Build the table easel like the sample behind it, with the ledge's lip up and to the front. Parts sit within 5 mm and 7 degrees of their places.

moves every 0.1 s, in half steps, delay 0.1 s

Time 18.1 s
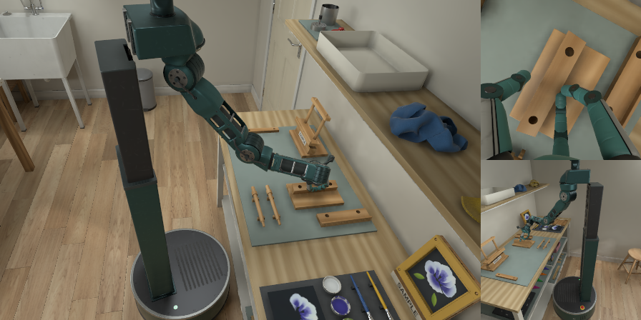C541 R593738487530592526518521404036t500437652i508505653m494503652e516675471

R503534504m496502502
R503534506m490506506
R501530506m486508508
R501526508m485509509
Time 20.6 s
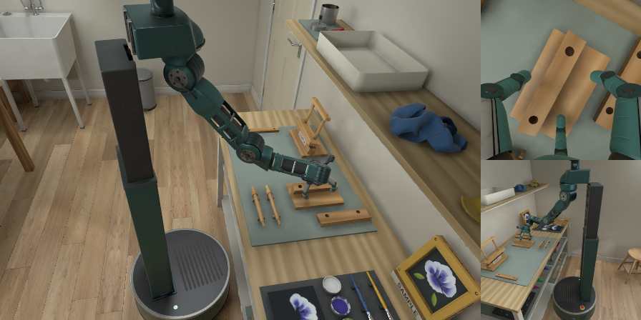C541 R593737488530592526518521404108t500438653i553531652m445531652e516674471

R500482500t500510500i490494500m510494500
R500486500t500510500i489494500m510494500
R500494500500500498500t500508500i489494500m510494500
R502506500t500505500i489494500m510494500
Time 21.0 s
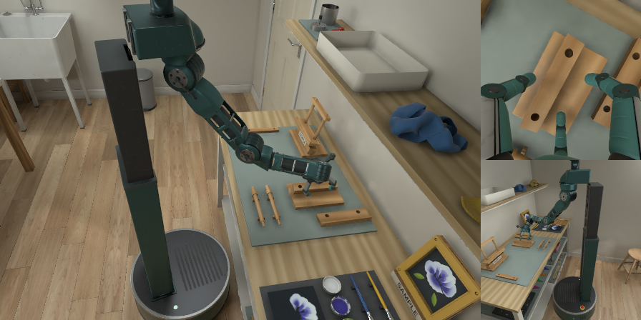C541 R594734488530592526518521404088t500447653i544525652m454526652e516675471

R500514500t500504500i490494500m510494500
R500510500t500507500i495497500m510494500
R500504500t500512500i496498500m504497500
Rt500512500i497498500m504497500
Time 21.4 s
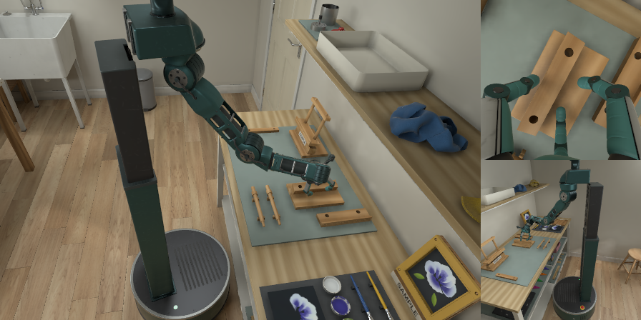C541 R594736488531592526518521404067t500454653i535520652m466520653e516675471

Rt500506499i490494498m509495498
Rt500490500i494496500m507496500
Rt500475500i493496502m507496502
Rt500476500i493496502m507496502
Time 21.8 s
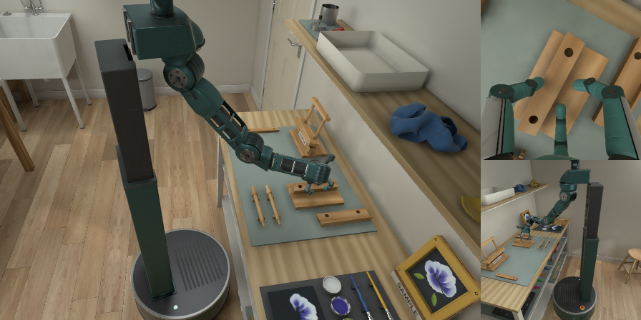C541 R594736488531592526518521404054t500456653i527516652m473516652e516675471

Ri493496502m507496502
Ri493496502m507496502
Rt500499500i493496501m507496501
Ri491495500m509495499
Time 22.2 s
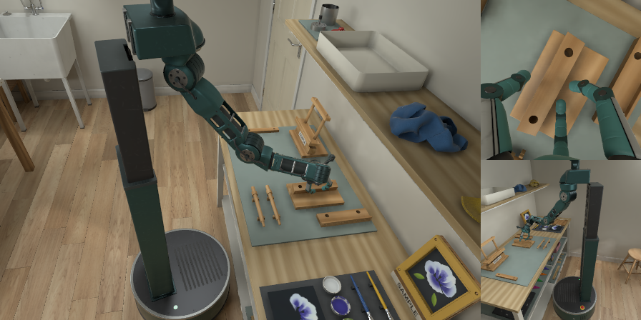C541 R594736488531592526518521404057t500437652i520512655m479512655e516675471

Ri489494498m511494497
Ri490494497m510494497
hold
hold
